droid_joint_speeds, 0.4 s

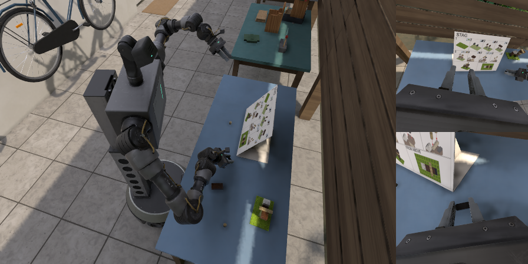R joints 41 35 -78 117 -12 -63 -106, 509 -82 55, 67 33 -66, 44 -90 0, 31. L joints 112 92 -88 125 -55 5 -78, 493 434 389, 72 -38 -57, -47 -88 0, 30. Torso joints 735. Base. Camera 343 -764 1170, -2 62 -79, 100 3 0

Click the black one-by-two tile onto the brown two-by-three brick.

[0.27, 0.54, 0.22, -0.07, -0.56, 0.96, 0.14, 0.80, 0.00, 0.01, 0.00, 0.00, 0.00, 0.01, -0.01, 0.73, 0.000, 0.000, 0.000, 0.000]
